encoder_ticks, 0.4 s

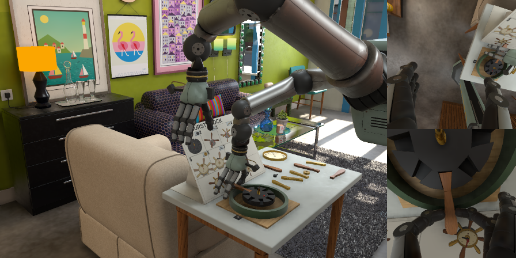R joints 77 -1 -103 67 -71 -10 73, 531 58 37, 6 2 -100, 7 100 2, 16, tips 0 -20 128, 23 91 138, 0 13 131, -23 90 138. L joints 147 51 -142 111 -76 28 -127, 478 366 351, 0 0 -100, 9 -100 0, 126, tips 0 76 145, 23 -74 147, 0 -74 147, -23 -74 147. Torso joints 805. Base. Camera -109 1091 640, 61 -74 -29, -77 -64 1
2921,2033,874,2812,1242,1931,2877,16,0,-20,128,23,91,138,0,13,131,-23,90,138,3717,2633,428,3307,1185,2368,598,126,0,76,145,23,-74,147,0,-74,147,-23,-74,147,805,0,0,2048

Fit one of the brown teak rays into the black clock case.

2921,2031,874,2808,1239,1936,2875,1,0,-18,128,23,92,137,0,11,130,-23,90,138,3717,2633,428,3306,1185,2368,598,126,0,76,145,23,-74,147,0,-74,147,-23,-74,147,805,0,0,2048
